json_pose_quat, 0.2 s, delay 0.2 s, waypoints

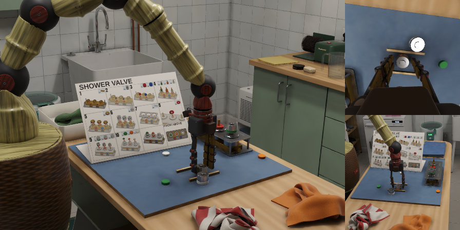R 624 -163 48, 0 -1 -100, -96 -26 0, 55. Base. Camera -146 -1507 755, 42 85 -32, 90 -44 1
{"arm": {"position": [0.624, -0.163, 0.048], "rotation": [0.002, 0.794, -0.607, 0.003], "gripper": 0.055}, "base": [0.000, 0.000, 0.000]}

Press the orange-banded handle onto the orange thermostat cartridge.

{"arm": {"position": [0.625, -0.163, 0.048], "gripper": 0.028}}
